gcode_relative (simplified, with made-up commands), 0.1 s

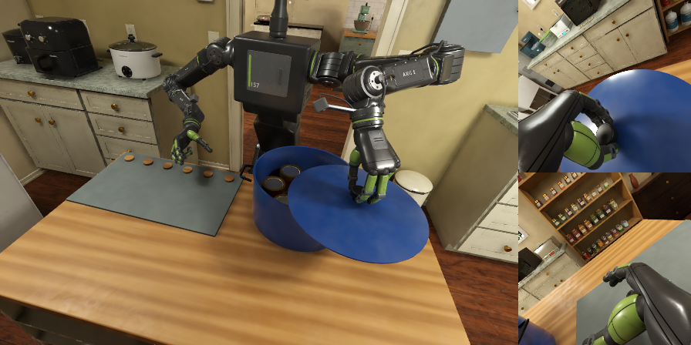R 396 -129 116, 43 85 -31, 89 -46 -1, 92, tips 15 -6 124, 23 100 125, 6 101 125, -10 40 66, -21 39 60. L 511 382 240, 0 1 -100, -80 -61 0, 27, tips 16 -24 124, 24 -65 125, 6 -67 126, -10 -43 56, -22 -42 51. Base. Camera 986 326 596, -75 -28 -60, -39 92 5

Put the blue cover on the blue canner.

T1 G91 G1 X0.0 Y0.0 Z0.0 A0.0 B0.0 C0.0 S92.4
T2 G91 G1 X-15.3 Y-19.8 Z-0.3 A0.0 B0.0 C0.0 S11.9
